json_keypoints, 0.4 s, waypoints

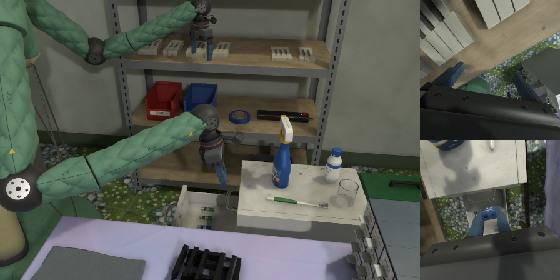R 486 -666 262, 20 -17 -97, -66 -75 0, 25. L 841 -77 418, 0 0 -100, 0 -100 0, 110. Camera -95 -1359 972, 51 67 -54, 79 -61 0
{"right": {"points": [463.0, -645.2, 377.5, 501.4, -649.1, 261.6, 471.4, -683.1, 261.7]}, "left": {"points": [841.3, -77.4, 537.5, 841.1, -142.2, 417.4, 841.0, -12.2, 417.6]}}

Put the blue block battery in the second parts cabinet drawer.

{"right": {"points": [429.7, -570.0, 327.8, 459.3, -584.5, 212.0, 445.5, -599.0, 212.0]}, "left": {"points": [841.2, -77.6, 537.5, 841.1, -142.4, 417.4, 841.0, -12.4, 417.6]}}
